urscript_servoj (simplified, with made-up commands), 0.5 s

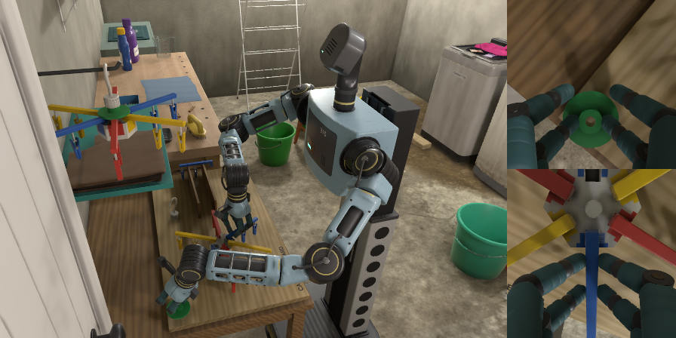R joints 65 16 -83 101 67 -95 142, 385 13 890, 0 -2 -100, 51 -86 1, 8, tips 19 -11 130, 19 13 131, -19 12 132, -19 -12 131. L joints 49 34 -47 69 -115 71 -121, 615 211 858, 26 -32 -91, -77 -63 0, 33, tips 19 25 131, 19 -24 131, -19 -20 133, -19 18 133. Torso joints 721. Base. Camera 612 944 1750, -24 -80 -54, -96 28 1
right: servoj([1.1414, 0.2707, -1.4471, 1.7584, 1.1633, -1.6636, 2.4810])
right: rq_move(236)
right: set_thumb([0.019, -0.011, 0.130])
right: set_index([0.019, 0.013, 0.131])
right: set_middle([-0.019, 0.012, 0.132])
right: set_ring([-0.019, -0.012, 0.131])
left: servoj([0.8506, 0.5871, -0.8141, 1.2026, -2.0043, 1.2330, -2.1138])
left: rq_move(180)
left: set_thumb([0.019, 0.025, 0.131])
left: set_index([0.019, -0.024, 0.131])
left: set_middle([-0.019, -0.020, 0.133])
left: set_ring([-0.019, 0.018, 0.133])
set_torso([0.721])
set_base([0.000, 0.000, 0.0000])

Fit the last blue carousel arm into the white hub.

right: servoj([1.1881, 0.3497, -1.4059, 1.8524, 1.2216, -1.7111, 2.3589])
right: rq_move(173)
right: set_thumb([0.019, -0.026, 0.131])
right: set_index([0.019, 0.026, 0.131])
right: set_middle([-0.019, 0.026, 0.131])
right: set_ring([-0.019, -0.026, 0.131])
left: servoj([0.8507, 0.5872, -0.8144, 1.2037, -2.0049, 1.2334, -2.1125])
left: set_index([0.019, -0.025, 0.131])
left: set_middle([-0.019, -0.012, 0.131])
left: set_ring([-0.019, 0.009, 0.130])
set_base([0.000, 0.000, -0.0001])
